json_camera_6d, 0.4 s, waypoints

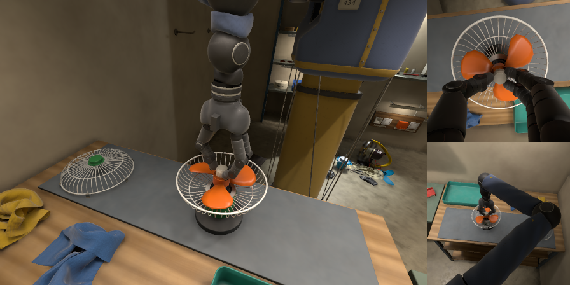R 19 59 496, -3 85 52, 87 28 -41, 20, tips 0 -22 176, 15 21 178, -15 21 178. Base. Camera 490, 4 -86 -51
{"arm": {"position": [0.019, 0.059, 0.496], "rotation": [0.492, -0.439, 0.752, 0.870, 0.279, -0.406], "gripper": 0.020, "thumb": [0.000, -0.022, 0.176], "index": [0.015, 0.021, 0.178], "middle": [-0.015, 0.021, 0.178]}, "base": [0.000, 0.000, 0.000]}

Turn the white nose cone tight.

{"arm": {"position": [0.021, 0.059, 0.496], "rotation": [0.959, -0.122, 0.257, 0.283, 0.508, -0.814], "gripper": 0.005, "thumb": [0.000, -0.005, 0.169], "index": [0.015, 0.010, 0.174], "middle": [-0.015, 0.009, 0.173]}, "base": [0.000, 0.001, -0.001]}
